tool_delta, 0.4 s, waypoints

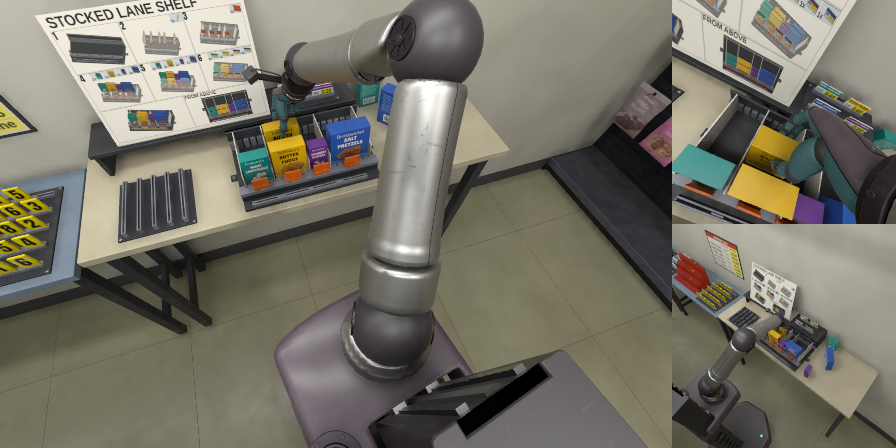R -147 583 649, -18 96 -22, -30 16 94, 32, tips 15 23 124, 23 70 125, 6 70 126, -10 43 56, -22 42 51. Base. Camera 694, 0 86 51, 100 0 0

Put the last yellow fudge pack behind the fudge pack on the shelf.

R497500511500500500485t500508499i500496499m500496499r500500500l501499501
